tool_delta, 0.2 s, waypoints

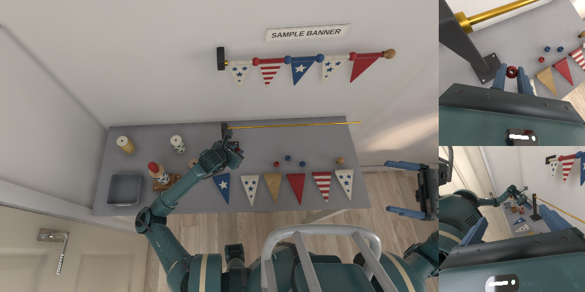R 409 613 161, -97 7 24, 24 0 97, 110. L 26 840 368, 43 75 49, 77 -2 -64, 23. Base. Camera 990, -5 91 42, 100 5 0

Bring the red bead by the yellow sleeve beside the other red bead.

L500534542496504505477 B500500500
